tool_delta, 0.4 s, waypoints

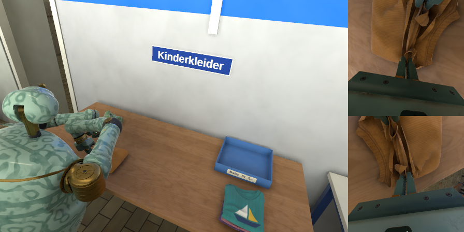R -419 822 869, 41 90 -14, 83 -44 -34, 5. L -374 822 981, 39 90 -21, -84 44 31, 5. Base. Camera 1665, 3 51 86, 100 -6 0

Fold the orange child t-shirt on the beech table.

R500500500505500500523 L501500499495500500523 B500500500
